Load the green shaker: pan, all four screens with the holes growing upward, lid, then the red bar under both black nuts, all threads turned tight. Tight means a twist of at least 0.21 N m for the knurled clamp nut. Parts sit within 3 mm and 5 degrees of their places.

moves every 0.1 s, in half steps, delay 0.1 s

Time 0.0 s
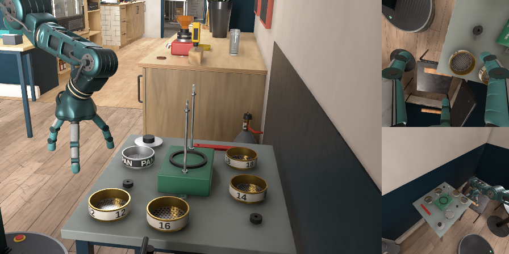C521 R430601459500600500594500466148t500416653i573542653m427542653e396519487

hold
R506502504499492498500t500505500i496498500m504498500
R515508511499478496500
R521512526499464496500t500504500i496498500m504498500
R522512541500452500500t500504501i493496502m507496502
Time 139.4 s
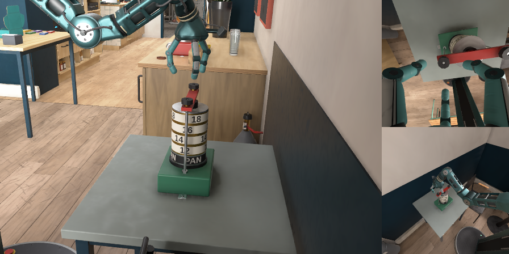C521 R496560524500600500426500432089t500446653i545526653m455526652e425535516

R404482496498516501500
R413484497501512502500
R433488498501510502500
R456492497499506503500
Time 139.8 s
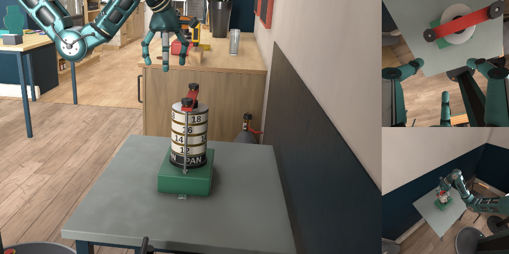C521 R477556524501600500417501444098t500442653i550529653m450529652e414545516

R478498498
hold
R500500500
hold
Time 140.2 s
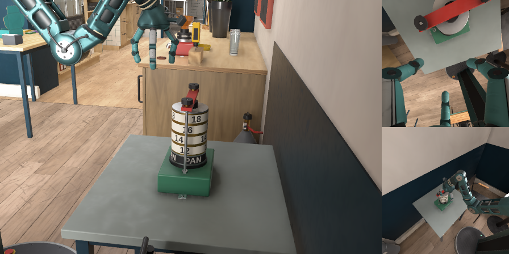C521 R470555523501600499416500446098t500442653i550529653m450529652e411547516

R501500497t500503500i498499500m503498500
R510502486500496500500t500508500i493496500m508496500
R522504468500492500500t500512500i490494500m511494500
R537508445500486500500t500511500i490494500m511494500
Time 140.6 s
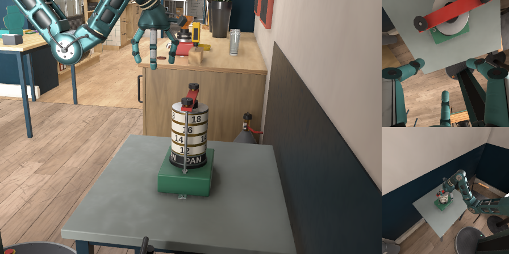C521 R471555523500600499416500446096t500444653i549528653m452528652e412546516

R548510428500482500500t500511500i490494500m510494500
R555512419502480499500t500512500i490494500m510494500
R557512414502480499500t500513500i489494500m510494500
R557512414500478500500t500511500i489494500m510494500
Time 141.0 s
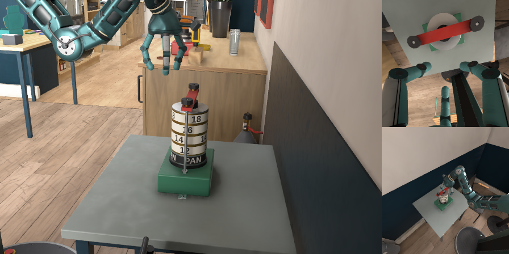C521 R480557509500600500424500435063t500460653i535520653m466520652e417541508

R557512414500478500500t500507498i492495498m508496498
R555520419500480500500t500502500i499499500m501499500
R549532428499482498500t500503499i497498499m502499499
R530546454499488498500t500511496i487493495m512493495
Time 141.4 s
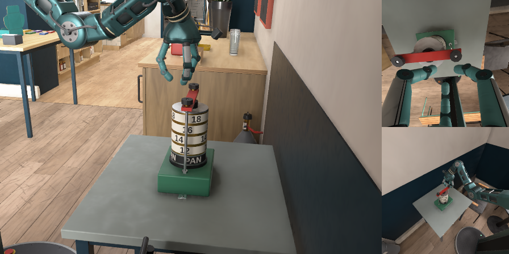C521 R492560491499600501434500424041t500471652i525514652m475514651e425530497

R512556481t500501500i499500500m501500500
R501548497t500503499i495497499m505497499
R499534503t500494502i506503503m494503503
R499516503
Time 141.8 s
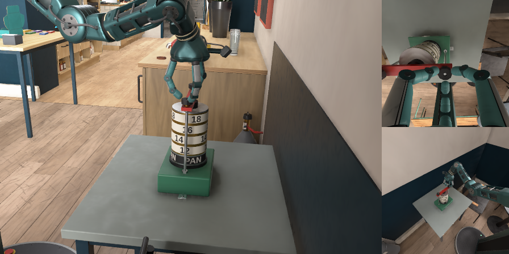C521 R497570484499600501439500421031t500476651i520512651m480512650e426528494

Rm495503502
Rm498501501
hold
Rt500502501i498499500m502499500
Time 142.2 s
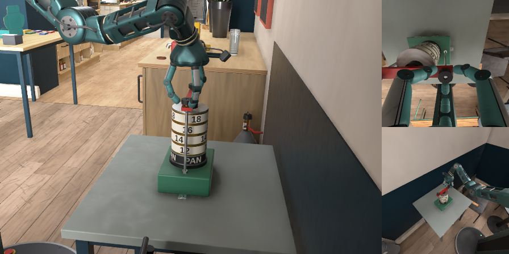C521 R497572485500600500438500421039t500472652i524514652m475514652e426528494

Rt500504501i496498500m505497500
Rt500504500i496498500
Rt500506500i496498500m505497500
Rt500506500i496498500m505497500
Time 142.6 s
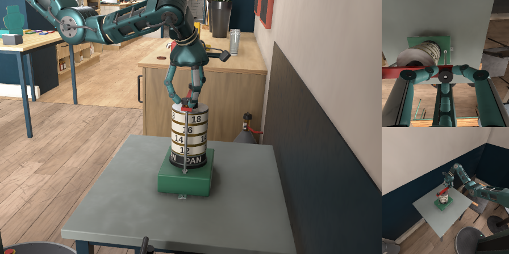C521 R496572485500600500438500421032t500475653i521512652m479512653e426528494

Rt500505500i498499500m501500500
Rt500501499i498499499m503498499
R500502500t500510495i487493494m514492493
Rt500518491i477487487m524486486
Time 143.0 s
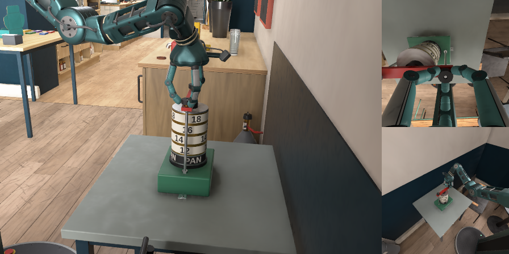C521 R496572485500600500438500421028t500479653i520511653m480512653e426528494

Rt500517492i479488488m523487487
hold
R500500500500508500500i479488487m523487486
R500500500500516500500t500519490i476486485m526485484
R501498502500518500500t500521489i474485483m528484482
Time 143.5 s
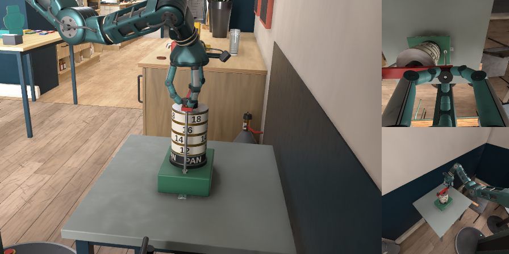C521 R496572485500600500437500422024t500481652i518510652m481511652e425529494

R501498502500520500500t500522488i472484482m529483481
R501498502500520500500
R503498501500520500500
R503498501500516500500
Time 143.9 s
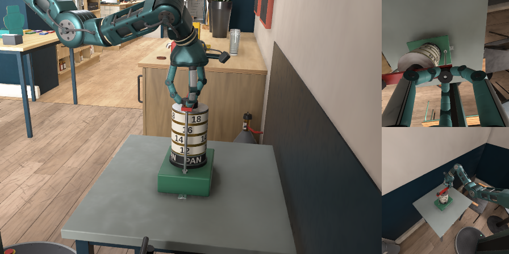C521 R496572484500600500429500430024t500480652i517510652m482511652e424531495

R501500502500500500500
hold
hold
hold
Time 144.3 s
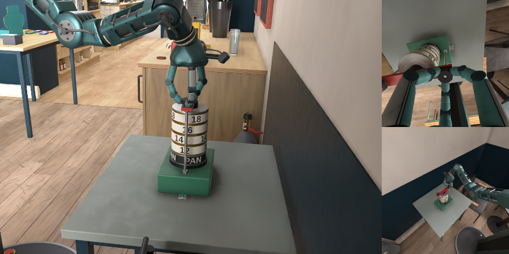C521 R496572484499600501426500432024t500480652i517510652m482510652e424531495

hold
Ri475485483m527484482
R501498502t500511495i487493493m514492493
Rt500499500i499500500m500500501
Ri501500500m499500500
Rt500499500i501501500m499501500
Rt500499500i501501500m499501499
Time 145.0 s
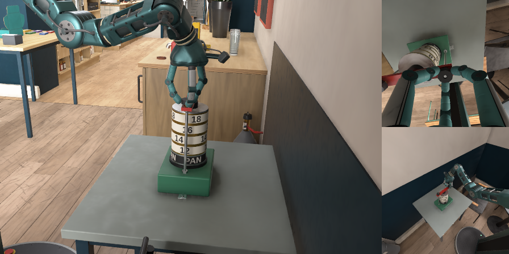C521 R496572485499600501426500433028t500478653i519511652m480511653e424531495

R500496500t500497499i502501499m498501499
R500482500500504500500t500491500i508504500m492504499
R498466501500510500500t500486500i513508500m488507500
R486448503500524500500t500483500i515509500m485508500
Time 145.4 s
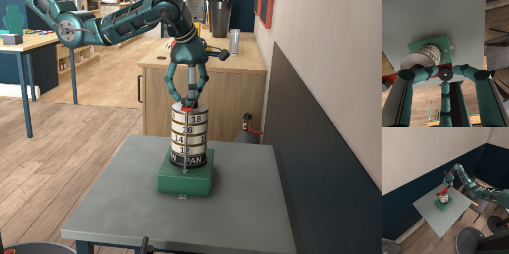C521 R496570485500600501424500435040t500472652i524514652m475514652e424531495

R469438508500532500500t500483500i515509500m485509500
R438448517500528500500t500483500i515509500m485509500
R409466526498516501500t500485500i514508500m486508500
R399480528498510501500t500490500
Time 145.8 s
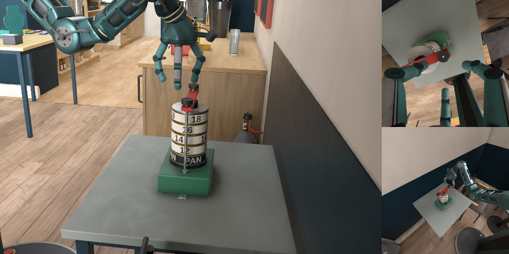C521 R487559487500600501413501450083t500450653i543525653m457525653e421535497

R403482526501508502500
R426488520501506502500
R449492513
R475496507
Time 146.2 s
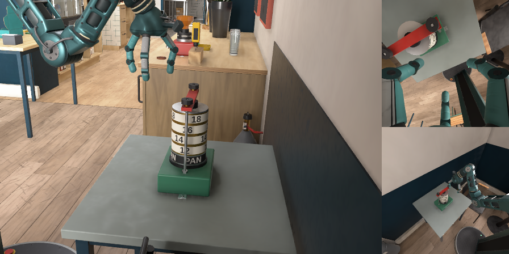C521 R469555492501600500411501455098t500443652i550529652m450529652e411544500

hold
R500502500
hold
hold
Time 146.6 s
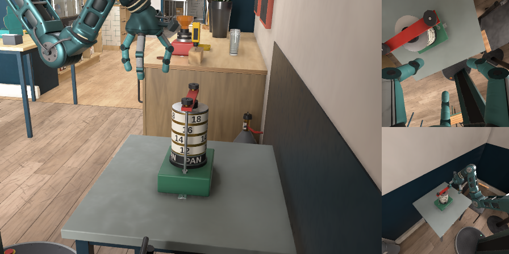C521 R467555493500600500411500455098t500442652i550529652m450529652e410546501

hold
hold
hold
hold
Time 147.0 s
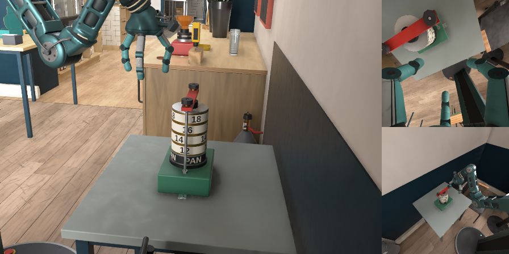C521 R467555492500600500411500455098t500442652i550529652m450529652e410545501

hold
hold
hold
hold
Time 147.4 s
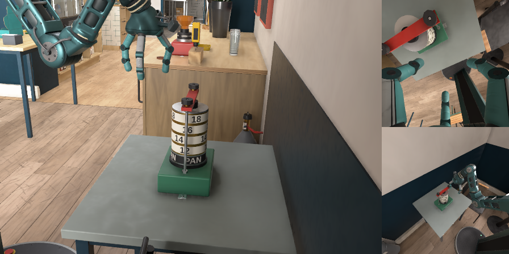C521 R467555492500600500411500455098t500442652i550529652m450529652e410545501

done
